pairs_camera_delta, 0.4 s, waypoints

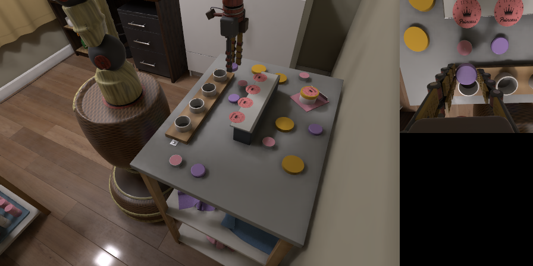R 120 -258 870, 9 64 76, -46 70 -54, 41. Base. Camera 601, -7 -65 -76

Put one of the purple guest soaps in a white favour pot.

position x=-9 y=+4 z=+5 rotation rx=+0.1 ry=-0.4 rz=+0.4 grip=-6 | base forward=+0 left=+0 turn_left=+0.0
